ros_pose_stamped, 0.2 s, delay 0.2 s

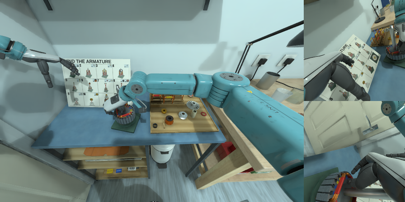R 537 86 928, 36 10 -93, -10 99 7, 8, tips 15 30 124, 16 62 125, 7 43 72. L 667 290 1067, -5 -14 -99, -68 73 -7, 96, tips 15 12 123, 21 -106 124, 4 -106 125. Base. Head -12 42. Camera 177 -17 1302, 73 -15 -67, -21 -98 0
right_pose: {position: {x: 0.5366, y: 0.0861, z: 0.9277}, orientation: {x: -0.041, y: 0.981, z: 0.042, w: 0.186}}
right_gripper: {position: 0.0079}
right_thumb: {thumb_x: 0.0149, thumb_y: 0.0298, thumb_z: 0.1242}
right_index: {index_x: 0.0157, index_y: 0.0619, index_z: 0.1253}
right_middle: {middle_x: 0.0066, middle_y: 0.0435, middle_z: 0.0722}
left_pose: {position: {x: 0.6666, y: 0.2897, z: 1.0669}, orientation: {x: 0.364, y: -0.928, z: 0.057, w: 0.051}}
left_gripper: {position: 0.0960}
left_thumb: {thumb_x: 0.0152, thumb_y: 0.0120, thumb_z: 0.1231}
left_index: {index_x: 0.0212, index_y: -0.1057, index_z: 0.1242}
left_middle: {middle_x: 0.0041, middle_y: -0.1062, middle_z: 0.1253}
base: {forward: 0.0000, left: 0.0000, turn_left: 0.000}
head: {pan: -0.209, tilt: 0.734}

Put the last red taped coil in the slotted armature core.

right_pose: {position: {x: 0.5319, y: 0.0783, z: 0.9432}, orientation: {x: -0.028, y: 0.981, z: 0.044, w: 0.187}}
right_gripper: {position: 0.0051}
right_thumb: {thumb_x: 0.0149, thumb_y: 0.0325, thumb_z: 0.1249}
right_index: {index_x: 0.0157, index_y: 0.0616, index_z: 0.1252}
right_middle: {middle_x: 0.0057, middle_y: 0.0433, middle_z: 0.0737}
base: {forward: 0.0000, left: -0.0001, turn_left: 0.000}
